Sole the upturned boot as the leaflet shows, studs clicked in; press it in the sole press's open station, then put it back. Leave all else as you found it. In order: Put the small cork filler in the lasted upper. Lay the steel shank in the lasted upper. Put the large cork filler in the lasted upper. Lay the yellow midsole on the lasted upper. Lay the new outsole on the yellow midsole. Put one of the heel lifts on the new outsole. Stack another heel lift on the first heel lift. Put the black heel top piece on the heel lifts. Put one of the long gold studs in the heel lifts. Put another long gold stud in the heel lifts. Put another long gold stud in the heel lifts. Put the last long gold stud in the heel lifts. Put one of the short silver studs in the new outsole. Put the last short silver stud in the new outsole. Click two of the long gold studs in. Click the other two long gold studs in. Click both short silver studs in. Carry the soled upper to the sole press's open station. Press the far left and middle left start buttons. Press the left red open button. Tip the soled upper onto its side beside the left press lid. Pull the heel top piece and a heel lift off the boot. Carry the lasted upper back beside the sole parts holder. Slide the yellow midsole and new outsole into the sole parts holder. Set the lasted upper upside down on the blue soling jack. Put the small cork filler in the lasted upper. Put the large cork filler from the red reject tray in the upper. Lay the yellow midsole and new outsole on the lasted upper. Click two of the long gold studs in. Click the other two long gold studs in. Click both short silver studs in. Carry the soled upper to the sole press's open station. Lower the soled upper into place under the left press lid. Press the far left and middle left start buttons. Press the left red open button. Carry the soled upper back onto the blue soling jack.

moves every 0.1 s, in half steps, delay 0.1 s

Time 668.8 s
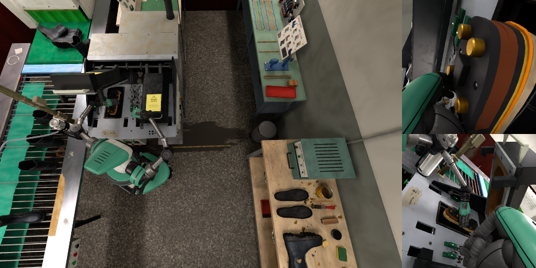C574 R368812374481597518405477523000t521544580i518547624m506544574r490540566l478539559e438811298 L255906453504580559400504502096t516512623i521394624m504394626r487393621l472397603e227840350

L501418498
L506414491497498501500
L519418473494494500500
L534432451491488501500
L549454431487484499500
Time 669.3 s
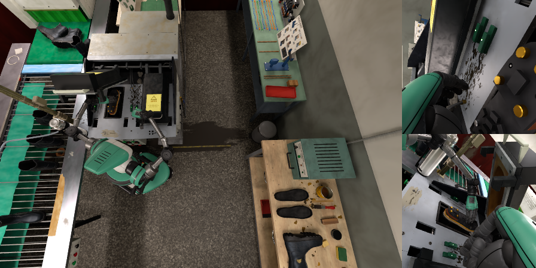C574 R368812374481597518405477523000t521544580i518547624m506544574r490540566l478539559e438810298 L258886449502582558400503499096t516512623i521394624m504394626r487393621l472397603e224835345

L558472420486482499500e478470442
L562482415484482498500
L560484419484482498500
L551488430485484500500
L539490446487488499500
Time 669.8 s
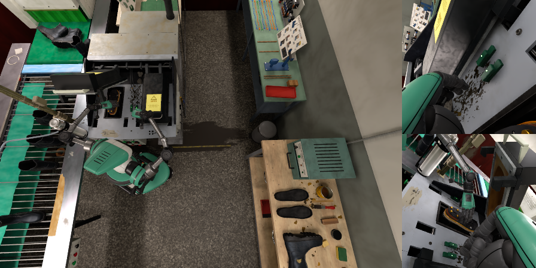C574 R368812374481597518405477523000t521544580i518547624m506544574r490540566l478539559e438810298 L272880429494588546402502483096t516512623i521394624m504394626r487393621l472397603e219827331

L521494469
hold
hold
hold
hold
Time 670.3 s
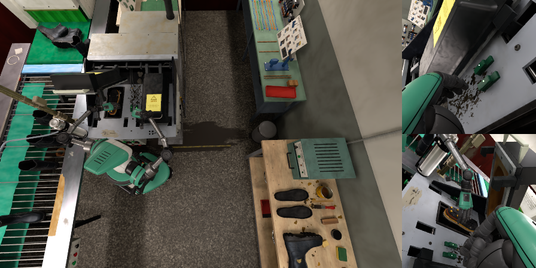C574 R368812374481597518405477523000t521544580i518547624m506544574r490540566l478539559e438810298 L275880423492590542402502479096t516512623i521394624m504394626r487393621l472397603e219823327

B499499504
L500498500500498500500 B497496512
B493493522
B490490531
B487487540
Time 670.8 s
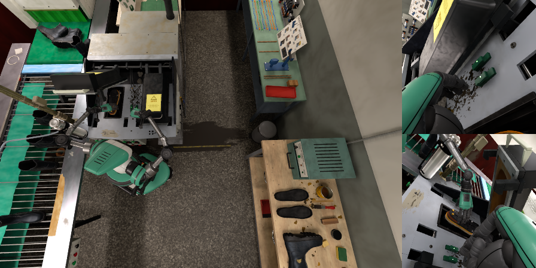C574 R365812373480597517405477519000t521544580i518547624m506544574r490540566l478539559e437810300 L270880419490591541404502474096t516512623i521394624m504394626r487393621l472397603e218823322

B485483549
L501500498 B483480557
B481478564
B480476570
B478474575
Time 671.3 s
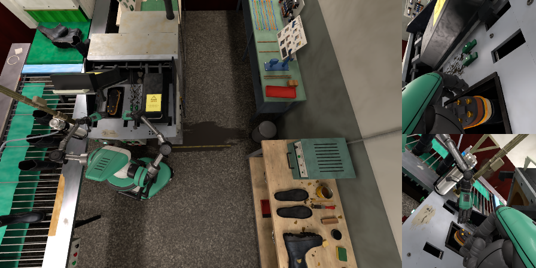C574 R348812366477597513403477500000t521544580i518547624m506544574r490540566l478539559e434810308 L246880392482590539410502456096t516512623i521394624m504394626r487393621l472397603e214823290

B477472579
B476471583
B475470585
B475470586
B475470586
